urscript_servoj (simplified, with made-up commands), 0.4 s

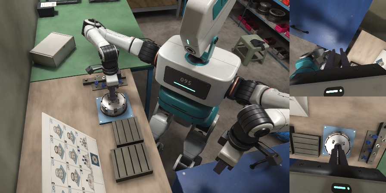R joints 130 78 -106 137 -67 100 -78, 280 -295 92, 0 0 -100, -68 -74 0, 5. L joints 142 48 -116 102 -55 99 -51, 399 249 206, 0 0 -100, 99 -17 0, 20. Torso joints 277. Base. Camera 787 167 855, -58 -33 -74, -53 85 5
right: servoj([2.2740, 1.3661, -1.8456, 2.3955, -1.1717, 1.7455, -1.3527])
right: rq_move(245)
left: servoj([2.4745, 0.8378, -2.0160, 1.7762, -0.9572, 1.7219, -0.8896])
left: rq_move(215)
set_torso([0.277])
set_base([0.000, 0.000, 0.0000])

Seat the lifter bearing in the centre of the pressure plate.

right: servoj([2.2375, 1.3821, -1.8674, 2.4121, -1.2178, 1.7173, -1.3608])
right: rq_move(240)
left: servoj([2.4715, 0.8284, -2.0152, 1.7660, -0.9551, 1.7237, -0.8911])
set_torso([0.275])
set_base([0.000, 0.000, -0.0002])
